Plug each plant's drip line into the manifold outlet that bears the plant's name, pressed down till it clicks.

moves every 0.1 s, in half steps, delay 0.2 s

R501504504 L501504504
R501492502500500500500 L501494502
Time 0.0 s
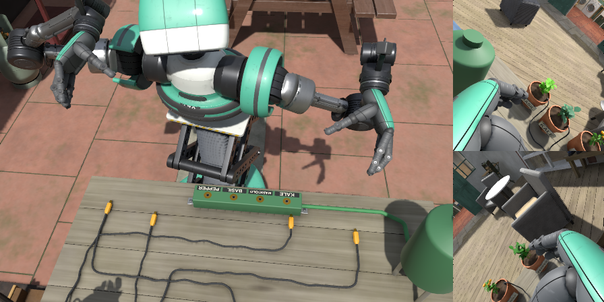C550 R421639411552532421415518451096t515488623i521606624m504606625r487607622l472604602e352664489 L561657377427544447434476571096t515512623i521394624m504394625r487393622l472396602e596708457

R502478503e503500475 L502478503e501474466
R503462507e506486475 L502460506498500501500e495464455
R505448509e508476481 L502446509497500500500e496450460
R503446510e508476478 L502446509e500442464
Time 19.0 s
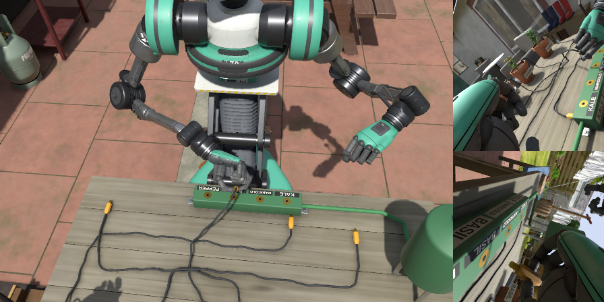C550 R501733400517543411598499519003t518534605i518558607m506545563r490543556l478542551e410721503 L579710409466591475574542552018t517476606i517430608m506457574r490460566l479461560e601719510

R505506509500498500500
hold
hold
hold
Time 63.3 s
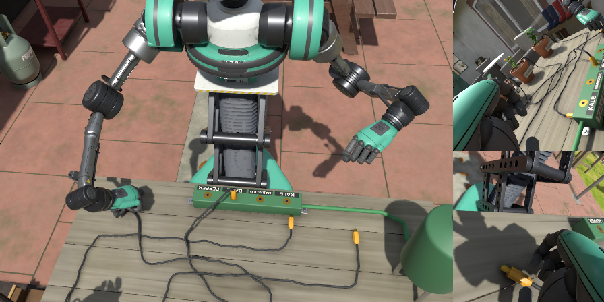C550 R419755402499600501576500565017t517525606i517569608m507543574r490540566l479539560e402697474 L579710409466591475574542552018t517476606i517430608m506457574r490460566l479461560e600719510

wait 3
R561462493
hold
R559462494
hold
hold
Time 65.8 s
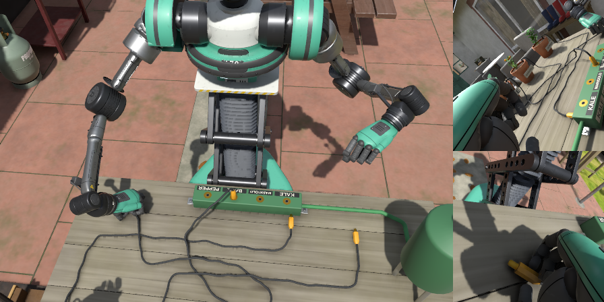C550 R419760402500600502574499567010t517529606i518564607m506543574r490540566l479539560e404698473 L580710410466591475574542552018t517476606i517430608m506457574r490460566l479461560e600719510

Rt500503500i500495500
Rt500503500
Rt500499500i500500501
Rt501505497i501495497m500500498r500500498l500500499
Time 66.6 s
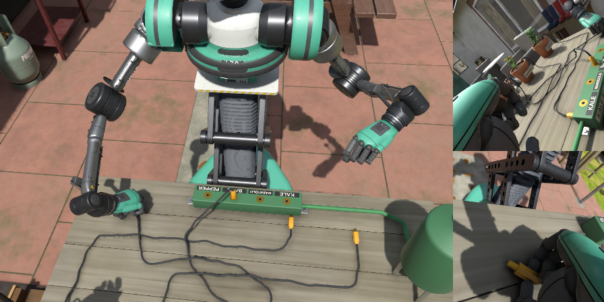C550 R419761402500600502574499567002t518534605i519558606m506543572r490540564l479539558e404698473 L579710409466591475574542552018t517476606i517430608m506457574r490460566l479461560e600719510

Rm500500497r500500497l501501498
Rm500500497r500500497l500500498
Rt501511495i502489495
Rt501504498i501496498m500500501r500500501l500500501
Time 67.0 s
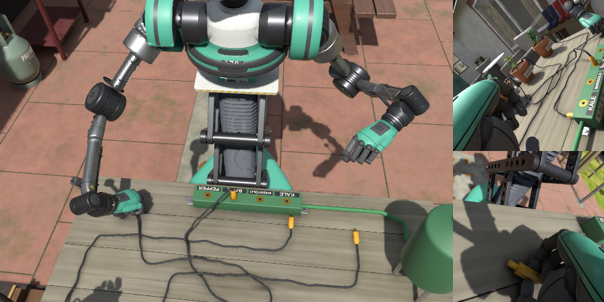C550 R419761402500600502574499567001t518534605i518558607m506543568r490540560l479540555e404698473 L579710409466591475574542552018t517476606i517430608m506457574r490460566l479461560e600719510

Rt500499500i500500499m500500502
Ri500501500
Rt500498500i500501499
Rt500498500i500501500
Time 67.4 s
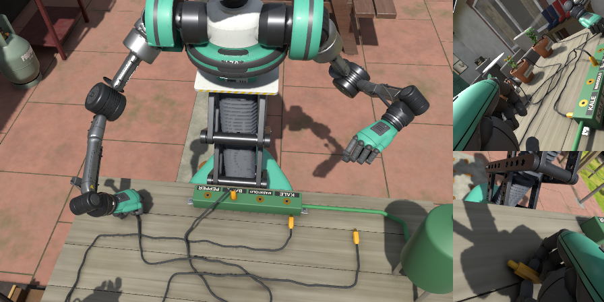C550 R420761402500600502574499568003t518533606i518559607m506543569r490540561l479540555e404698473 L579710409466591475574542552018t517476606i517430608m506457574r490460566l479461560e600719510

Rt500498499
R567454485
R567452485t500502501i500499501m500500505r500500505l500499504
Rt499504501i500497501
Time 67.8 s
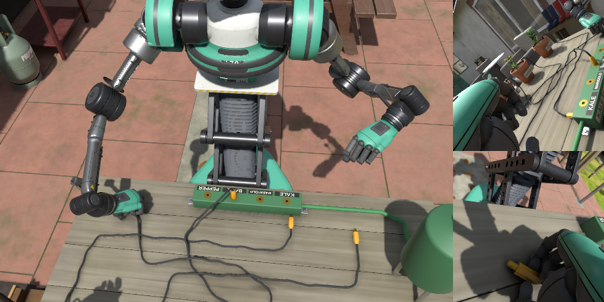C550 R420761402500600502574499567006t518531605i518560607m506543569r490540561l479540555e404698473 L580710409466591475574542552018t517476606i517430608m506457574r490460566l479461560e600719510

Ri500496501
R568454486t500502499i500497499
Rt502509495i502492495m500500498r500501498l500501498
Rt502515492i503487491m500500497r500500497l501500497
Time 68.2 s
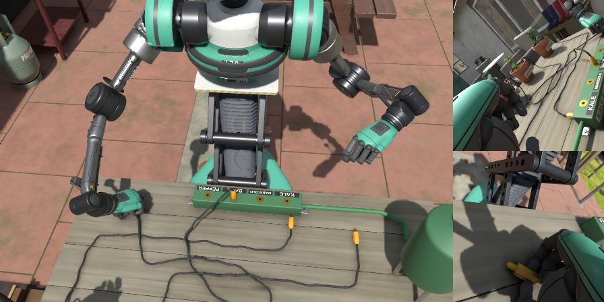C550 R419760402500600502574499567004t517532607i518559609m506543573r490540566l479539559e404698472 L580710409466591475574542552018t517476606i517430608m506457574r490460566l479461560e600719510

Rt502515492i503486491m500500497l501501497
Rt502515492i502485491m500500497r500500497l501501497
Rt502515493m500500497r500500497
Rt502514494m500500497r500500497l500500498
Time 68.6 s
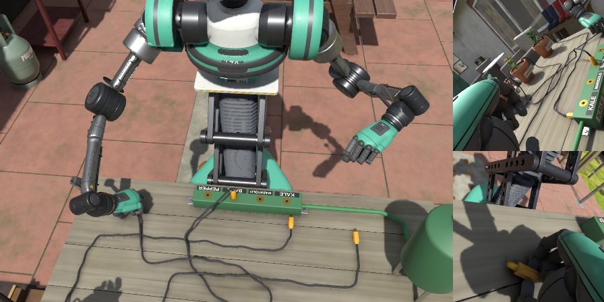C550 R419760402500600502574499568001t518535604i519558607m506543570r491540563l479540556e404698473 L579710409466591475574542552018t517476606i517430608m506457574r490460566l479461560e600719510

Rm500500497r500500497l500500498
R567452488
R565438489477478493500t502514493m500500497r499501498l500501498e553486442
R562422494475480492500e541484449
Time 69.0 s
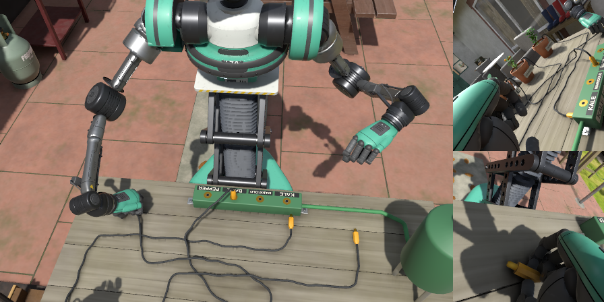C550 R419760402500600502574499568000t518535605i520558607m507543566r491540559l479540553e404698473 L579710409466591475574542552018t517476606i517430608m506457574r490460566l479461560e600719510

R564402500473482488500e519470459
R568382502469484487500m500501499r500501498l500501499e498452463
R578378504468482485500e499448460
R585384507469480484500e514460453
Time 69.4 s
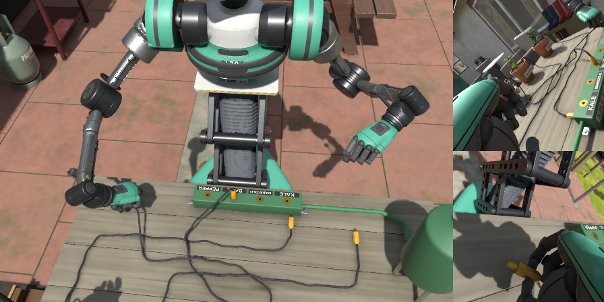C550 R421750403503600496575500566000t518536605i520559607m507543564r490541558l479541552e400697476 L579710409466591475574542552018t517476606i517430608m506457574r490460566l479461560e600719510

R595392506470478485500m500501499r500502499
R602400508473478486500
R607412509473482486500
R610420509472484484500
